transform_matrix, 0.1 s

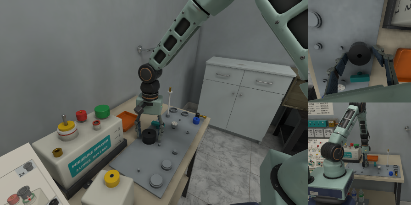R 493 -118 800, 0 0 -100, 94 33 0, 80. Base. Camera 224 315 1232, 44 -76 -47, -86 -51 3
matrix: -0.329 0.944 0.004 0.493 0.944 0.329 -0.004 -0.118 -0.005 0.003 -1.000 0.800; gripper: 0.080
base: 0.000 0.000 0.000

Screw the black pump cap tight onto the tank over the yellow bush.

matrix: -0.328 0.944 0.006 0.492 0.944 0.329 -0.005 -0.118 -0.007 0.004 -1.000 0.798
